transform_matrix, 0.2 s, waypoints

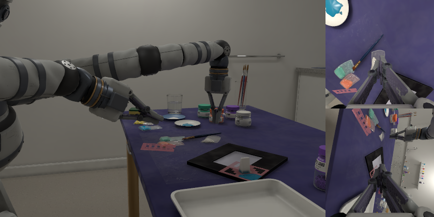R 399 242 148, 37 81 -45, 19 41 89, 0. L 412 613 77, -2 0 -100, 97 23 -2, 0. Camera 776 -307 300, -53 83 -19, 84 54 0
right matrix: -0.908 0.188 0.373 0.399 0.418 0.412 0.810 0.242 -0.001 0.891 -0.453 0.148; gripper: 0.000
left matrix: -0.234 0.972 -0.020 0.412 0.972 0.234 -0.005 0.613 0.000 -0.021 -1.000 0.077; gripper: 0.000

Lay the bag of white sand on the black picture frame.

right matrix: -0.908 0.188 0.373 0.399 0.418 0.412 0.810 0.242 -0.001 0.892 -0.453 0.148
left matrix: -0.158 0.987 -0.012 0.414 0.987 0.158 0.002 0.618 0.004 -0.012 -1.000 0.048; gripper: 0.032
